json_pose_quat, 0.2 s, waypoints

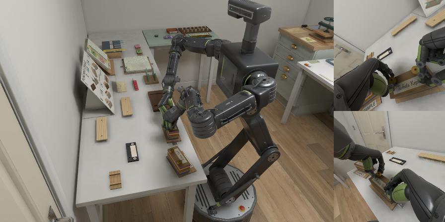R 370 -63 79, -30 65 -70, 90 43 2, 0, tips 16 41 124, 23 50 125, 5 46 121, -10 41 61, -21 40 55. L 402 32 82, 1 2 -100, -99 -15 -1, 16, tips 15 -27 124, 24 -59 126, 6 -57 125, -10 -40 65, -21 -39 58. Base. Camera 636 999 927, -18 -78 -60, -98 21 1
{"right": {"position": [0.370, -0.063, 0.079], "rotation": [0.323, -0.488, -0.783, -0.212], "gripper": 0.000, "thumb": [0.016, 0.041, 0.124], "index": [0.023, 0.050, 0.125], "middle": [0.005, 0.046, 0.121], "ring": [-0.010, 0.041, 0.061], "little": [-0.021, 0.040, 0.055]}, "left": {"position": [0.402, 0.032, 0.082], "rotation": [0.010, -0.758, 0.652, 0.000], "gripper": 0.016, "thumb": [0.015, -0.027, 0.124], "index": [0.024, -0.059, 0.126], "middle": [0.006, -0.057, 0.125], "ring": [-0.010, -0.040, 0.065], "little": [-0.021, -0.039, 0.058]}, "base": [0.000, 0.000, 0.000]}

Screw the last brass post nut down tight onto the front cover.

{"right": {"position": [0.367, -0.066, 0.065], "rotation": [0.326, -0.490, -0.783, -0.201], "thumb": [0.017, 0.045, 0.122], "index": [0.023, 0.048, 0.125], "middle": [0.006, 0.050, 0.125]}, "left": {"position": [0.399, 0.029, 0.082], "rotation": [0.010, -0.758, 0.653, 0.001], "gripper": 0.001, "thumb": [0.016, -0.031, 0.124], "index": [0.024, -0.055, 0.125], "middle": [0.006, -0.056, 0.125], "ring": [-0.010, -0.040, 0.066], "little": [-0.021, -0.039, 0.059]}}
